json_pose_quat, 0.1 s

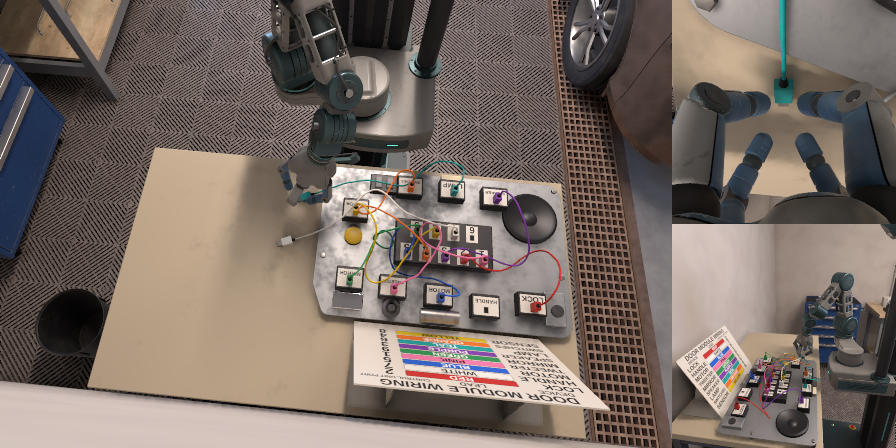R 338 -125 46, 13 -30 -94, 91 -35 24, 42, tips 0 -31 158, 30 0 158, 0 30 157, -30 0 157. Base. Camera 830 6 1074, -38 -3 -93, -11 99 1
{"arm": {"position": [0.338, -0.125, 0.046], "rotation": [0.166, 0.821, 0.546, -0.029], "gripper": 0.042, "thumb": [0.000, -0.031, 0.158], "index": [0.030, 0.000, 0.158], "middle": [0.000, 0.030, 0.157], "ring": [-0.030, 0.000, 0.157]}, "base": [0.000, 0.000, 0.000]}

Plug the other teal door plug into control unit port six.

{"arm": {"position": [0.337, -0.122, 0.034], "rotation": [0.165, 0.822, 0.544, -0.024], "index": [0.031, 0.000, 0.158], "middle": [0.000, 0.031, 0.158], "ring": [-0.030, 0.000, 0.158]}}
